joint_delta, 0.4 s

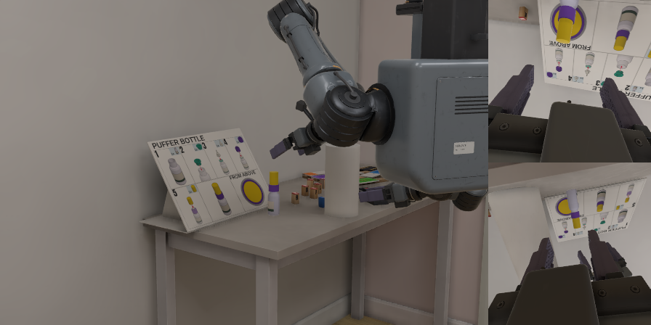R joints 65 49 -126 136 55 -37 -142, 408 -41 96, 77 59 -25, -61 79 0, 50. L joints 131 4 -133 121 -75 -29 41, 552 142 210, 82 27 -50, -30 95 0, 94. Torso joints 468. Base. Camera -1174 918 510, 92 -34 -17, -35 -94 0

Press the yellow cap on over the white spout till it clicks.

done
